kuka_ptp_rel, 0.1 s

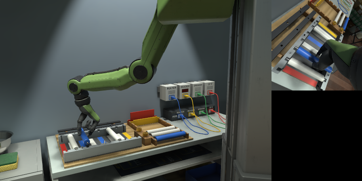R joints 20 8 63 -92 140, 490 -261 79, 34 25 -91, -73 -54 -42, 10, tips 16 30 124, 16 64 125, 7 45 63, -10 43 56. Torso joints 925. Base. Camera 66 615 437, 21 -96 -18, -98 -20 -3

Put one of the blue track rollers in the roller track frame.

PTP_REL {A1 0.16, A2 -0.05, A3 -1.05, A4 0.90, A5 0.00}
GRIP(0.0)
